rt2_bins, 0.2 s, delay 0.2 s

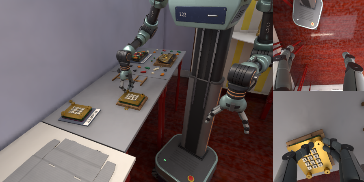R 259 -369 55, 0 0 -100, -100 -1 0, 22, tips 0 -20 145, 12 19 146, -12 18 146. L 263 249 116, 0 0 -100, -21 98 0, 126, tips 0 75 145, 12 -74 147, -12 -74 147. Base. Camera 875 346 621, -60 -61 -53, -69 72 -6

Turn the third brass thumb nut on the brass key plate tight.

0 128 128 127 128 128 126 224 128 131 128 128 125 128 128 126 128 128 128 128 128 128 128 0 128 128 128 128 128 128 128 128 128 128 128 128
